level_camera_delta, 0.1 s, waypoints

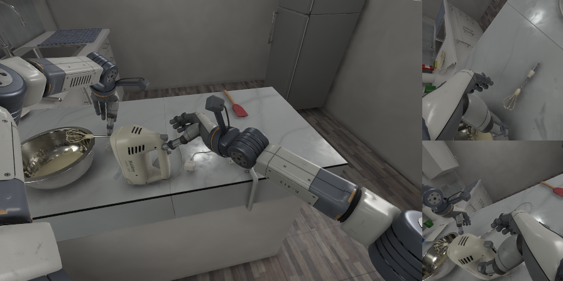R -101 322 408, -90 42 11, 10 -3 99, 75, tips 14 2 124, 21 92 126, 4 92 125, -12 92 122, -27 94 108. L -327 392 545, -21 95 -23, 32 -16 -93, 88, tips 15 5 125, 21 -98 125, 4 -98 125, -13 -99 122, -28 -98 106. Camera 508, 0 65 76, 100 0 0

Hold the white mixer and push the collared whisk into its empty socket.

R489504502499501501499t500500500i500500500m500501500r500500500l500500500 L490532511498497502501t500500500i500499500m500500500r500500500l500499500
